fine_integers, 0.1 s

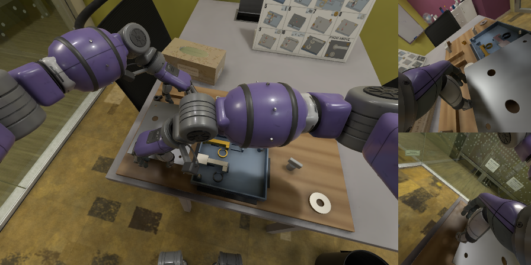R 353 113 802, -1 3 -100, 11 99 3, 46, tips 15 16 124, 24 77 126, 6 77 126, -10 40 66. L 567 63 801, 0 -1 -100, 9 100 -1, 46, tips 15 -16 125, 24 -77 125, 6 -77 125, -10 -40 66. Base. Head 0 58. Camera 171 0 1246, 53 0 -85, 0 -100 0
35335,11339,80165,-1747,-31253,-423,4612,1504,1606,12429,2415,7711,12561,620,7725,12553,-983,4033,6583,56664,6280,80125,1480,31345,-84,4600,1453,-1611,12459,2368,-7717,12542,602,-7704,12531,-985,-4039,6639,0,0,0,17,10107

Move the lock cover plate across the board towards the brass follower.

36035,10954,82066,-1746,-31246,-559,4467,743,1618,12352,2412,7715,12559,429,7486,12423,-981,4033,6592,56450,6194,81725,1347,31442,47,4664,2317,-1569,12466,2571,-7688,12542,600,-7723,12536,-984,-4038,6662,8,0,4,21,10101
